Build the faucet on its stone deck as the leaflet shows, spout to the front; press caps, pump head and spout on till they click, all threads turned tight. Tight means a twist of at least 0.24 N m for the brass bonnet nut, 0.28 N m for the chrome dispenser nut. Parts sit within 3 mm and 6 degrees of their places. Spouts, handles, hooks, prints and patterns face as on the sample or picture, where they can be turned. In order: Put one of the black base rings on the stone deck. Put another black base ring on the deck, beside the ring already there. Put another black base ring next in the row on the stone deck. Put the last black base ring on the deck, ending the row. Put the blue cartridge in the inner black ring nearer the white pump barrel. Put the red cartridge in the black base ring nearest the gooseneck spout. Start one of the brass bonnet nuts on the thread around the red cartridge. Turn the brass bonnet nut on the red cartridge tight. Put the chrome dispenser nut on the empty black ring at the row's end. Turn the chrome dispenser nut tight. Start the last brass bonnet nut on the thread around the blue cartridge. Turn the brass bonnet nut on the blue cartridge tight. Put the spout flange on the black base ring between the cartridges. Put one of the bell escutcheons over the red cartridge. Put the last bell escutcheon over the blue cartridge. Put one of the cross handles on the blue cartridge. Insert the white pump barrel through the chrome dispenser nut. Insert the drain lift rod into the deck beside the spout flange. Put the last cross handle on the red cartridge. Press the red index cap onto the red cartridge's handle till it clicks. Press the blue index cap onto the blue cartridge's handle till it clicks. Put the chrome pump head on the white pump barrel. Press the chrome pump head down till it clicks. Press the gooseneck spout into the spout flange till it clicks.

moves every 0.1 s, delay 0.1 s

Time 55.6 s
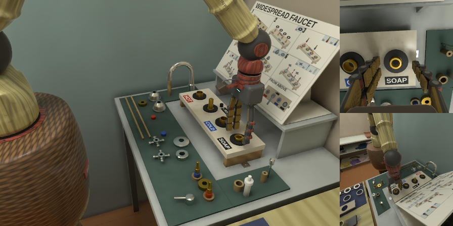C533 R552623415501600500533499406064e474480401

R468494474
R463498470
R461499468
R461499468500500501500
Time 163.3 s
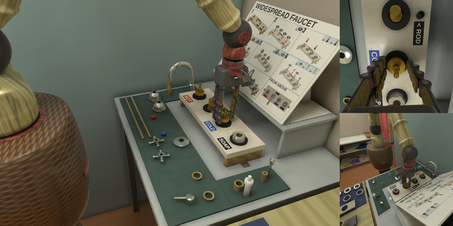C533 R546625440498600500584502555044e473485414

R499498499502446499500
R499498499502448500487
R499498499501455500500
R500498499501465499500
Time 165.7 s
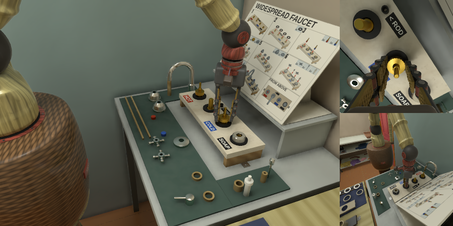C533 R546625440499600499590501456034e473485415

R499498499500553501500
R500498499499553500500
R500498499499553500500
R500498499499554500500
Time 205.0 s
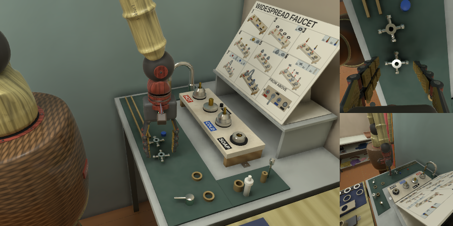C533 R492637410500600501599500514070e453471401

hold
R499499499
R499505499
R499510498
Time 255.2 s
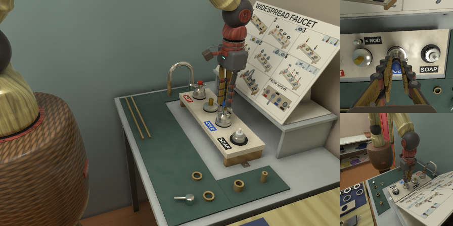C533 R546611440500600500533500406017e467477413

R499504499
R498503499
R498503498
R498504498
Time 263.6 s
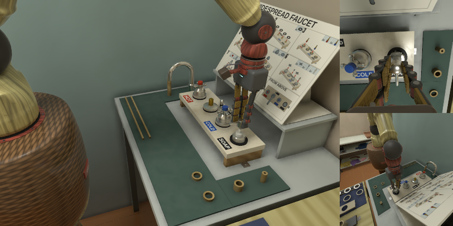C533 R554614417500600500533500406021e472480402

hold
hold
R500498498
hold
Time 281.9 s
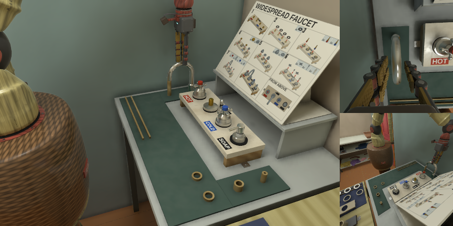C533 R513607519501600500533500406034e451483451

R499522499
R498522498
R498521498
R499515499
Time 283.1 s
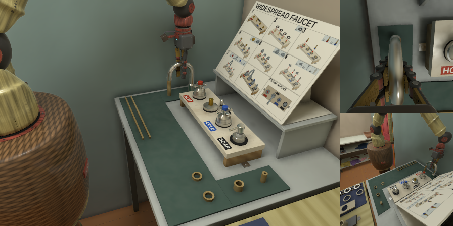C533 R513623519501600500533500406018e455492455

hold
R499489499
R499478499
R500463500
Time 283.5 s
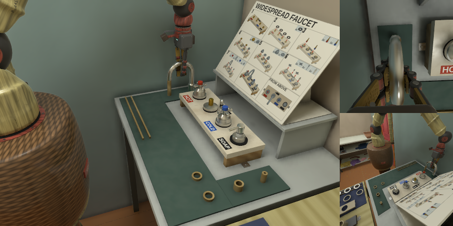C533 R513621519500600500533500406015e454491455

R500452499
R500449499
R500452499
R499454499
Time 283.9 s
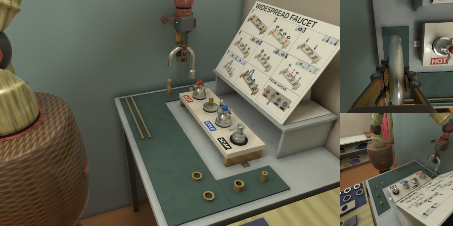C533 R513603519501600500533500406015e451482450

R500454498
R502458489
R505465476
R508471463
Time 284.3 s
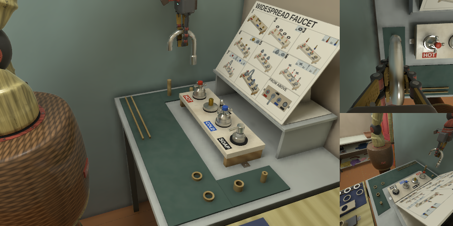C533 R514586516501600500533500406015e447474446

R510475455
R511477451
R512479451
R511485450
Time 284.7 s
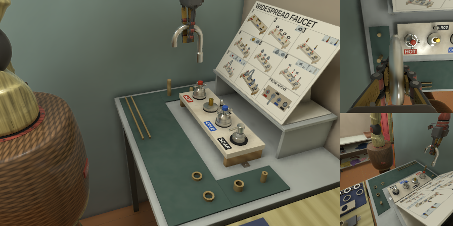C533 R519576494501600501533501406015e444464431

R511492449
R511500448
R512506449
R511510453
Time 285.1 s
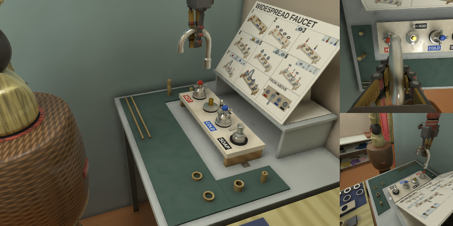C533 R523576474501600501533500406015e444460423

R509512460
R505513474
R501511487
R499506495
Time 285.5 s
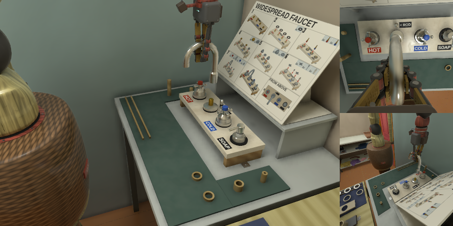C533 R527583460500600500533500406015e446460416

hold
hold
hold
hold
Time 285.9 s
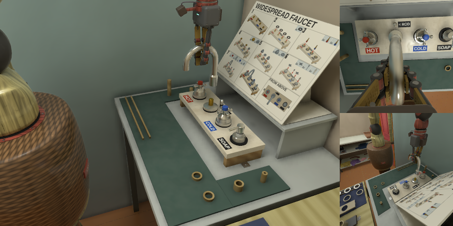C533 R527584460501600500533500406015e447461416

R499506499
R499516499
R498523499
R499522499
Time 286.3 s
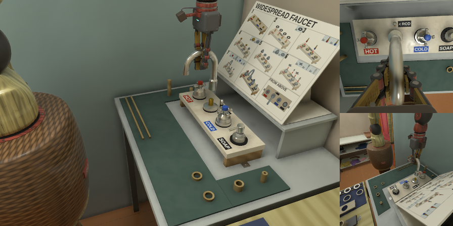C533 R527589460500600500533500406015e448462417

R498517498
R498510498
R498505499
R499504499
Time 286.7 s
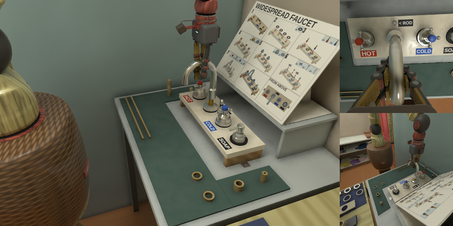C533 R527598459500600500533500406015e451466419

R500506499
R500507499
R499507499
R499506499
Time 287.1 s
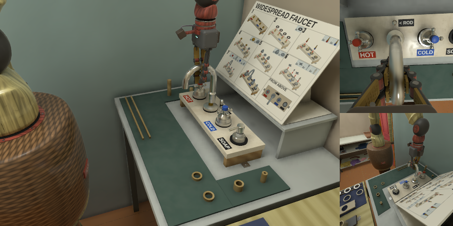C533 R527602460500600500533500406015e453467420

R498503499
R498502499
R499501498
R498501498
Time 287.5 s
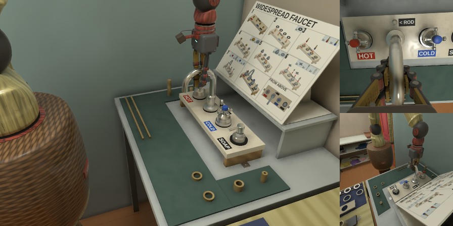C533 R527605460501600500533500406015e454469420

R498505498
R497510498
R496514496
R495518496
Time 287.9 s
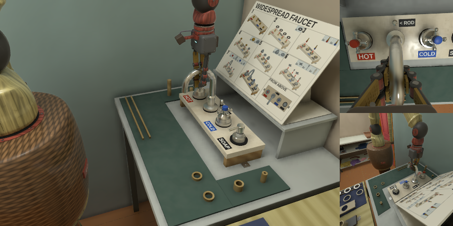C533 R527605460502600500533500406015e454469421

R495519495
hold
hold
R496515496499500502517
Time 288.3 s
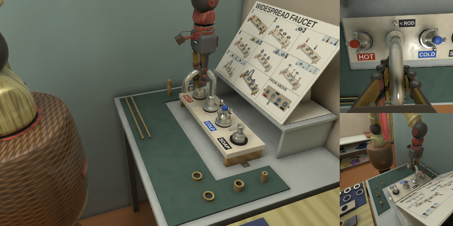C533 R527605460502600501533500406015e455470421

R497510497
R498504498
R499499499
R499498499
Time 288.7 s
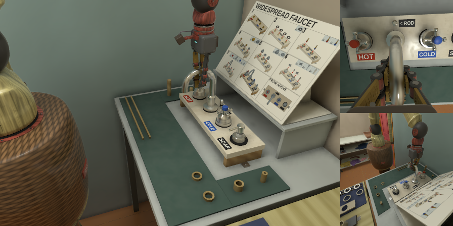C533 R527605460502600500533500406018e454469421

R499497499
hold
hold
hold
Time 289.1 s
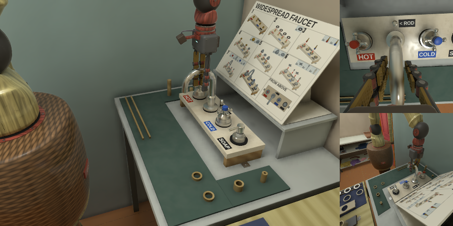C533 R527605460501600500533499406036e454469421

hold
R499490499
R499480499
R499468499
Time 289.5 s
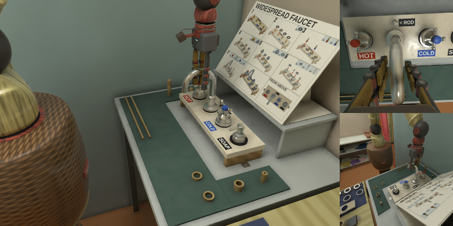C533 R527602460501600500533499406035e454469420

R498462499
R499457499
R497457498500500500534
R488459495
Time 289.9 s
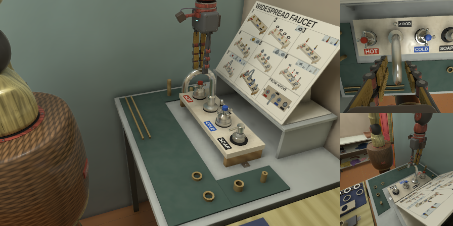C533 R526584460501600500533500406036e446460416

R478463492501500499500
R474469490
R477477491
R485490494
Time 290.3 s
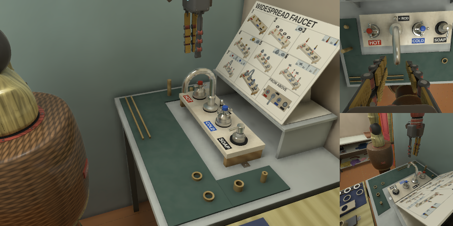C533 R518572457503600501533500406043e436454412

R492501497
hold
hold
hold
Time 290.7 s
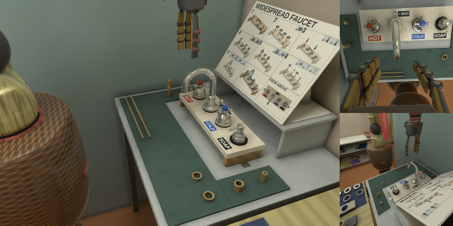C533 R515572456502600501533500406070e433452410

R498498498
hold
hold
hold
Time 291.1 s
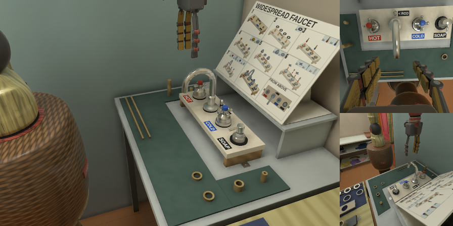C533 R515572456502600501533500406070e433452410

hold
hold
hold
hold
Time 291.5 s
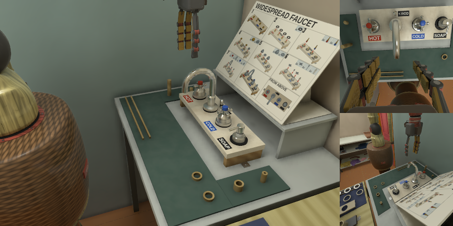C533 R515572456502600501533500406070e433452410

hold
hold
hold
hold
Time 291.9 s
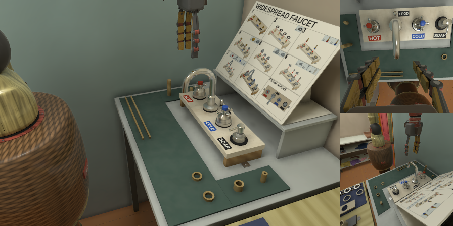C533 R515572456502600501533500406070e433452410

done
